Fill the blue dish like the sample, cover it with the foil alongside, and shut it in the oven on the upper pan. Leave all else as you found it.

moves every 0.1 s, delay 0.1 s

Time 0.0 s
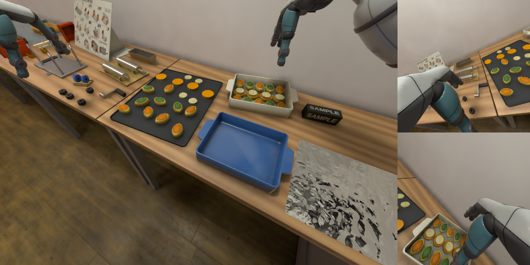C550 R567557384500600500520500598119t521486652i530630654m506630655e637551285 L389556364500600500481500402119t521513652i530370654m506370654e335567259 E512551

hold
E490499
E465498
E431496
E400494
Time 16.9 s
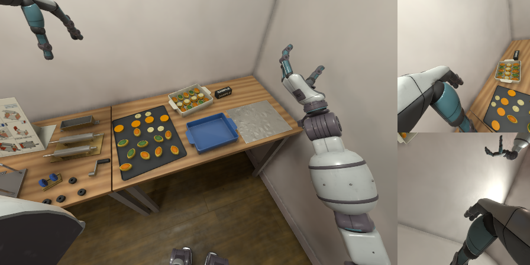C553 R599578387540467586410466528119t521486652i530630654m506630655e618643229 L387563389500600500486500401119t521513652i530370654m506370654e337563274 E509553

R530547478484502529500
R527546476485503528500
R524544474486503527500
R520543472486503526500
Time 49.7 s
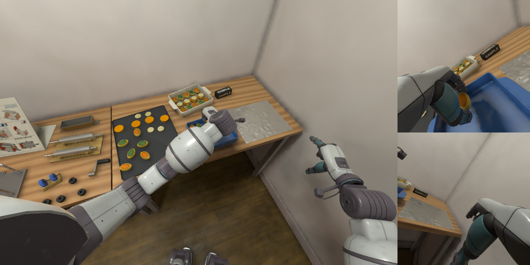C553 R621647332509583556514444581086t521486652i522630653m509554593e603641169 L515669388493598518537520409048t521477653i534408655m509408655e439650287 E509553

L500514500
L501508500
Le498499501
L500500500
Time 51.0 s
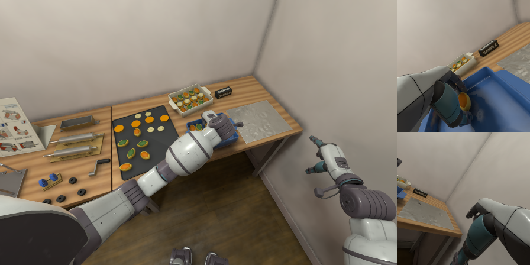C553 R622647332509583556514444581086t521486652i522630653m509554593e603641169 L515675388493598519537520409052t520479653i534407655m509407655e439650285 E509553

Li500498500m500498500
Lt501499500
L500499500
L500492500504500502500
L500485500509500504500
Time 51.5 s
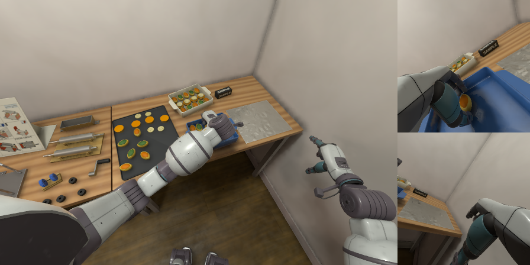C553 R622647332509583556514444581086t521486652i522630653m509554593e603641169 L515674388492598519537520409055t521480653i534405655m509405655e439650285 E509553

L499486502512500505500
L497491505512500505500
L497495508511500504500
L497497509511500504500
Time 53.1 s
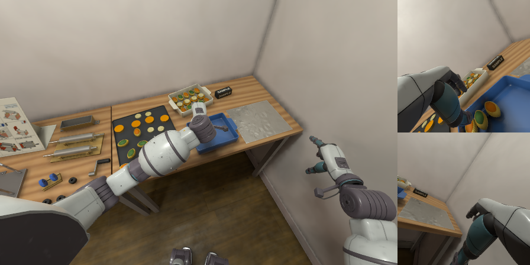C553 R622647332509583556514444581086t521486652i522630653m509554593e603641169 L499657389490591539511540409054t521479653i534405655m509405654e413644286 E509553

L462501487494519502500
L462501487494519502500
L462500487495518502500e436459490
L462501487494518502500
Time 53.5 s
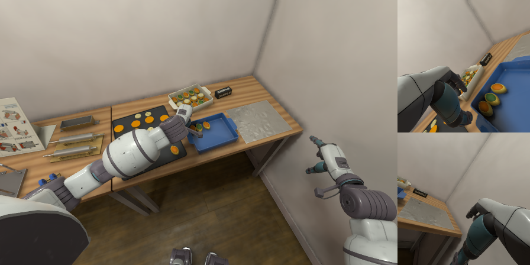C553 R622647332509583556514444581086t521486652i522630653m509554593e603641169 L483658383496594535485534407054t521479653i534405655m509405654e386633281 E509553

L462501487494519502500
L462502487494519501500
L462501488494518501500
L462500488494518502500
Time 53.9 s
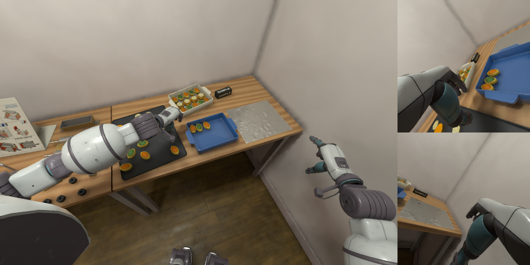C553 R622648332509583556514444581086t521486652i522630653m509554593e603641169 L468658377501596528460526412054t521479653i534405655m509405654e362614277 E509553

L462500488494519502500
L462501487494519502500
L462501488494518501500
L462501488494518501500
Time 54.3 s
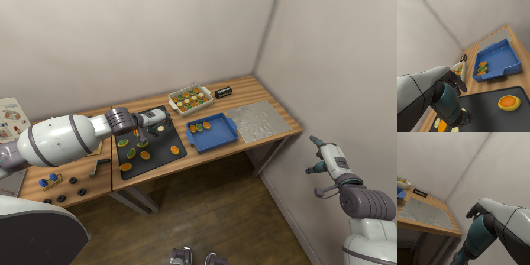C553 R622648332509583556514444581086t521486652i522630653m509554593e603641169 L453659372503598520437518425054t521479653i534405655m509405654e346590274 E509553

L463502488494518502500
L464503489494517502500
L466506490494517502500
L467509490494517502500
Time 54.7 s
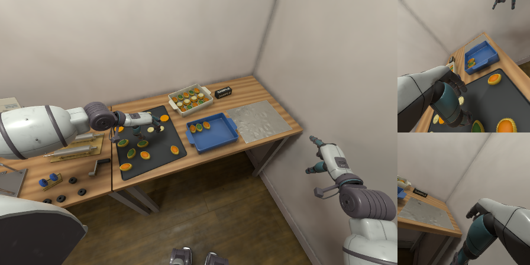C553 R622648332509583556514444581086t521486652i522630653m509554593e603641169 L438659366504599512419510442054t521479653i534405655m509405654e338571271 E509553

L469513490494518502500
L470516491495517502500
L476515493496514501500
L483512495496510501500
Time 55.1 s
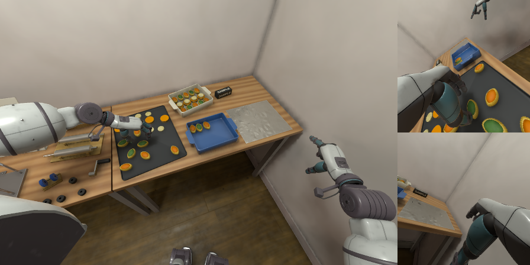C553 R622648332509583556514444581086t521486652i522630653m509554593e603641169 L425665362503600504407505462054t521479653i534405655m509405654e337567270 E509553

L491506497497506501500
hold
L500500500500500500500
hold
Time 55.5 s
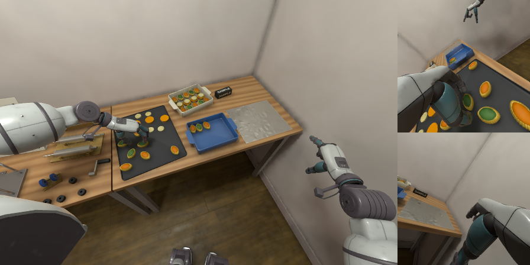C553 R622648332509583556514444581086t521486652i522630653m509554593e603641169 L422667360503600501405503469054t521479653i534405655m509405654e337568270 E509553

hold
L504507502t500501500m500499500
L508513503t500504500i500496499m500496500
L508517503
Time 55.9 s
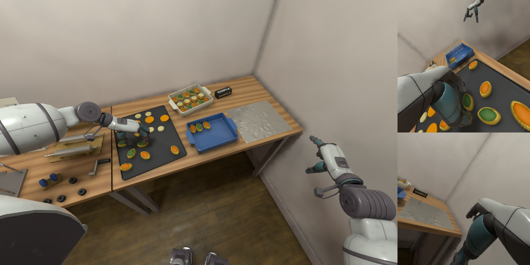C553 R622648332509583556514444581086t521486652i522630653m509554593e603641169 L423669361503600501405503469055t521480653i534405655m509404654e337569271 E509553

L504516502i500497500
L501516500
L500515499
L499509500
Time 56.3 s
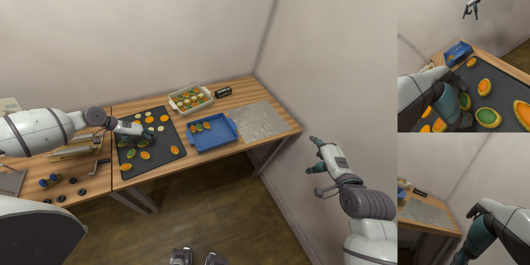C553 R622648332509583556514444581086t521486652i522630653m509554593e603641169 L424676361503600501405503469062t521483653i534401655m509401654e339574272 E509553

L500503500
hold
hold
Lt500497500i500502500m500501500
Lt500494500i500505500m500505500
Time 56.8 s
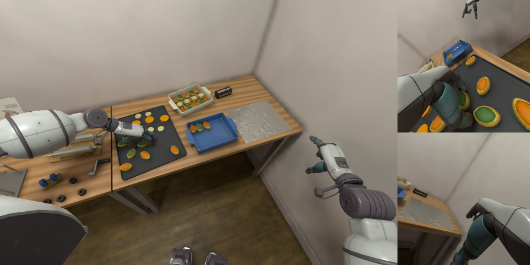C553 R622648332509583556514444581086t521486652i522630653m509554593e603641169 L424677361503600501405503469061t521483653i534401655m509401654e340575273 E509553

Li500505500
Lt500496500i500505500m500504500
Lt500496500i500506500m500504500
Lt500501500i500506500m500504500
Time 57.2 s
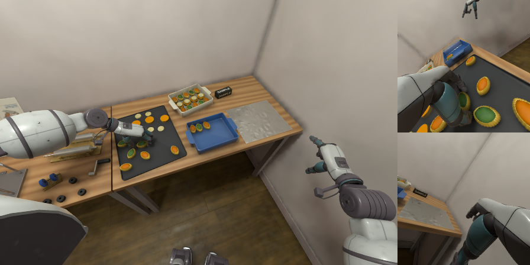C553 R622648332509583556514444581086t521486652i522630653m509554593e603641169 L424677361503600501405503469051t521478653i534407655m509406654e340575273 E509553

Lt501500500i500501500m501500500
Lt501495499i499501499m500500499
L500498500e499496502
L500488500t500494499i500502499m500502500
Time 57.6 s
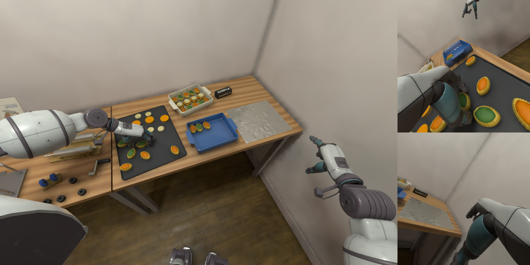C553 R622648332509583556514444581086t521486652i522630653m509554593e603641169 L424677361503600501405503469050t522478653i534408655m509407654e340575273 E509553

L500475500i500503500
L504462502500498500500
L511460502500495500500t500496500
L523468506501490500500
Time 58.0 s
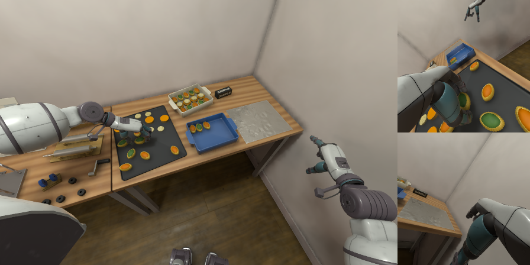C553 R622647332509583556514444581086t521486652i522630653m509554593e603641169 L426663361503600501406503466049t521477653i534408655m509407654e338568271 E509553

L534481509502484499500
L541493511502481499500
L542498512502481499500
L543500512502481499500
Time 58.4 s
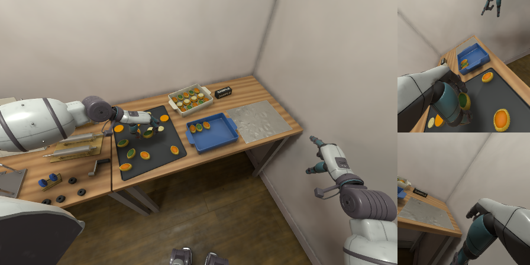C553 R621647332509583556514444581086t521486652i522630653m509554593e603641169 L440658365503600504416504447049t521477653i534408655m509407654e339570274 E509553

L543500512503481499500
L543500512503480499500
L543500512503480499500
L543500513503480499500e530544517
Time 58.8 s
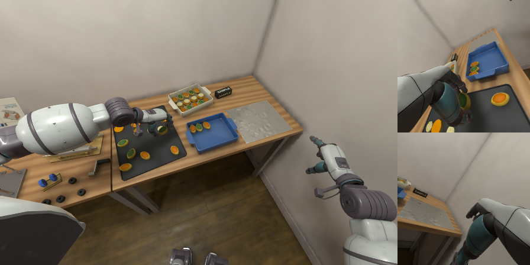C553 R621647332509583556514444581086t521486652i522630653m509554593e603641169 L457658371503600507434507426049t521477653i534408655m509407654e346583281 E509553

L543501513503481499500
L543500513503481499500
L543502511503480500500
L543500512503480500500
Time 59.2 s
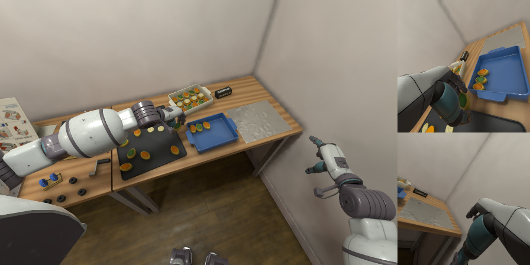C553 R622648332509583555514444582086t521486652i522630653m509554593e603641169 L475658377502599511457511410049t521477653i534408655m509407654e360602288 E509553

L543501512502480500500
L543501512502481500500e558538521
L543502511503481500500e560534520
L543502512503480500500e564530519
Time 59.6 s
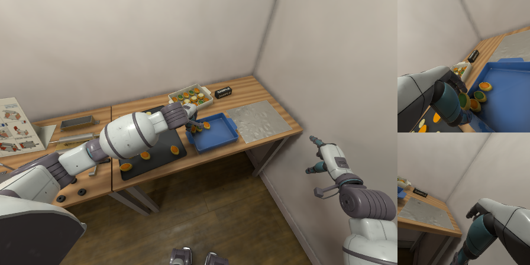C553 R622648332509583555514444581086t521486652i522630653m509554593e603641169 L493658382500599514484514402049t521477653i534408655m509407654e382620296 E509553

L544501512502480500500
L544501512502481500500
L543505511502481500500
L542508510502481500500e566514512
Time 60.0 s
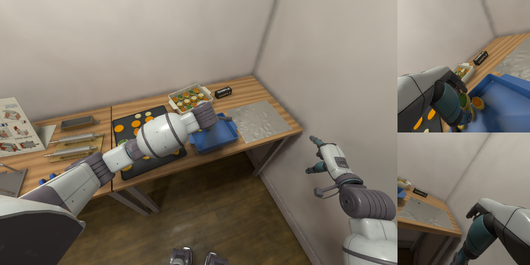C553 R622648332509583555514444582086t521486652i522630653m509554593e603641169 L510659388497599517512517402049t521477653i534408655m509407654e409631304 E509553

L539510509502482501500e561509510
L530511507501486501500
L520509505501491501500
L510506502501495500500
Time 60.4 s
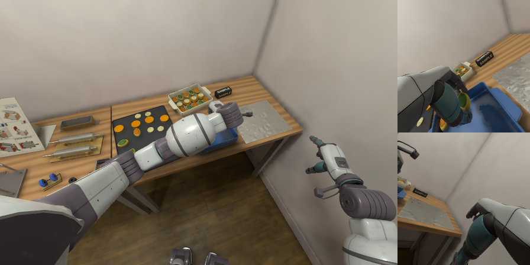C553 R621648332509583556514444581086t521486652i522630653m509554593e602641169 L524662391493598518534519408049t521477653i534408655m509407654e433635308 E509553

L503503500
hold
hold
hold
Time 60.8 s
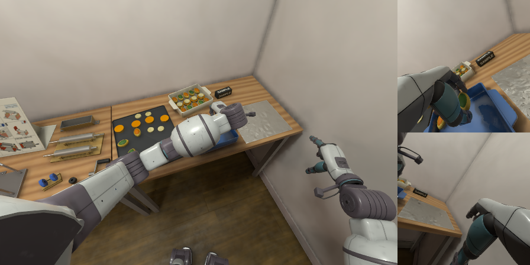C553 R622647332509583556514444581086t521486652i522630653m509554593e603641169 L526663392493598519537520409049t521477653i534408655m509407654e438636308 E509553

hold
L500509500
L500518500
L500522500
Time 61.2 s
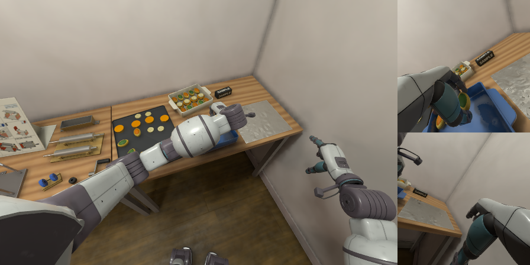C553 R622647332509583556514444581086t521486652i522630653m509554593e603641169 L526665392493598518537520409049t521477653i534408655m509407654e438636307 E509553

L500519500
L500517500e498502497
L500515500
L499508501
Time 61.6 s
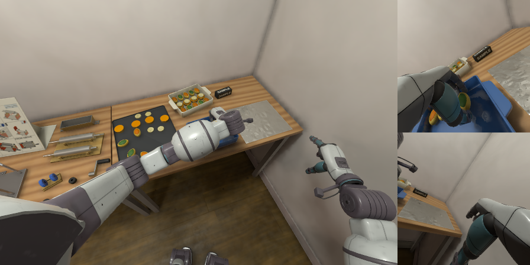C553 R621647332509583556514444581086t521486652i522630653m509554593e603641169 L526673392493598519537520409048t521477653i534409655m509407654e438638305 E509553

L500503500
hold
hold
Lt500497500i500501500
Lt500499500m500501500
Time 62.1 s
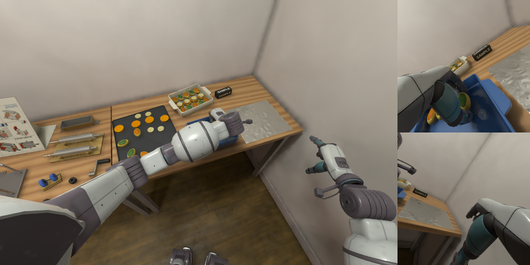C553 R622647332509583556514444581086t521486652i522630653m509554593e603641169 L526675392493598519537520409048t521477653i534409655m509407654e438639305 E509553

Lt500501500i500499500m500499500
hold
Lt500501500i500499500m500499500
Lt500501500i500499500m500498500
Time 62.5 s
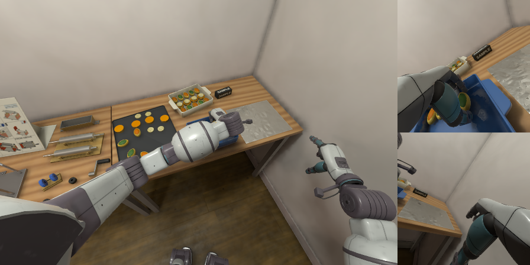C553 R622647332509583556514444581086t521486652i522630653m509554593e603641169 L526675392493598519537520409051t521478653i534408655m509406654e438639305 E509553

Lt500502500i500498500m500498500
hold
L500499500501500501500t500501500i500498500
L500492499504500502500m500501500
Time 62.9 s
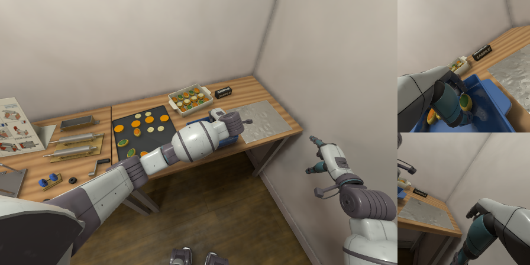C553 R622647332509583556514444581086t521486652i522630653m509554593e603641169 L526675392493598519537520409054t521479653i534406655m509404655e438639305 E509553

L500486500508500503500
L499486502511500504500
L498491505512500505500
L497495508512500505500
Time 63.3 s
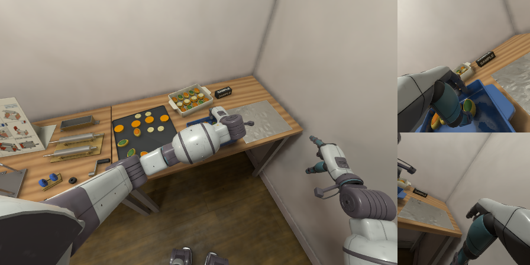C553 R622647332509583556514444581086t521486652i522630653m509554593e603641169 L525669393488594531535533412054t521480653i534405655m509405654e437638305 E509553

L496498509511500505500
L496499510e497495505
L496499510e498495506
L497499508501500500500
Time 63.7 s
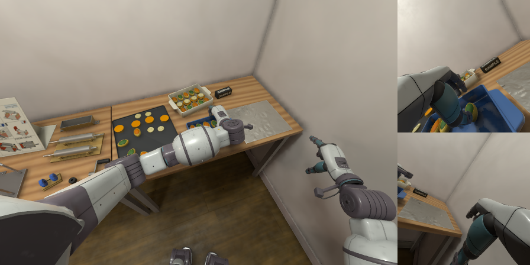C553 R622647332509583556514443581086t521486652i522630653m509554593e603641169 L524668398483589542533545417054t521479653i534405655m509405654e436636307 E509553

L498500503
L499488501
L497477499500499500500
L486473492498497498500
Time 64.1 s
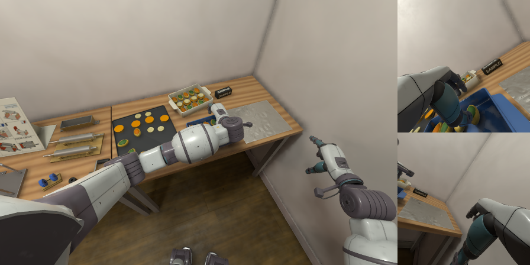C553 R621647332509583556514444581086t521486652i522630653m509554593e603641169 L523665399483589542533546417054t521479653i534405655m509405654e435636307 E509553

L473478483496495497500e479499496
L462488475496493497500e471503490
L456495472495491497500e469506484
L453502470494490496500e468508479
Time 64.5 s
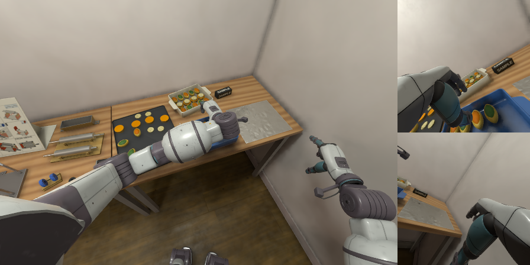C553 R622648332509583556514444581086t521486652i522630653m509554593e603641169 L511657391484591537541540418054t521479653i534405655m509405654e428636306 E509553

L453500471494490496500e468506478
L453502470494491496500e468506476
L453502470494491496500e468505476
L453502470494490497500e469503475
